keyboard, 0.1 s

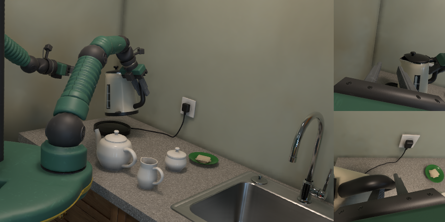R -55 442 1759, 43 83 35, 82 -19 -55, 28. L -357 383 1795, 61 17 78, 79 0 -62, 47. Base. Camera 1589, 3 28 96, 99 -12 0

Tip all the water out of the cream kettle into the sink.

R> x28
